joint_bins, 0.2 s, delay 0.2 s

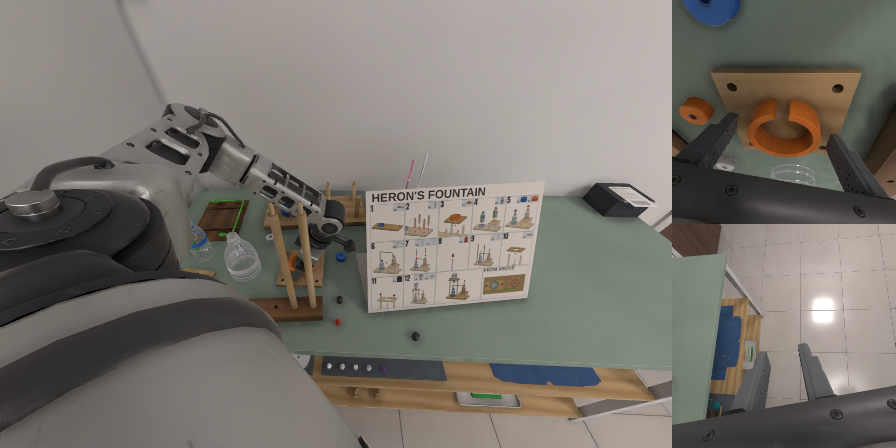R joints 72 103 -44 132 80 -93 63, 338 -446 403, 47 -33 -82, -57 -82 0, 31. L joints 79 63 -122 100 68 -74 -14, 326 418 32, -20 36 -91, -88 -48 0, 96. Torso joints 475. Base. Head 45 43. Camera 98 59 573, 51 51 -69, 71 -71 0

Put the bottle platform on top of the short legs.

128 128 128 128 128 128 128 73 128 128 128 128 128 128 128 129 128 128 128 128 128 128
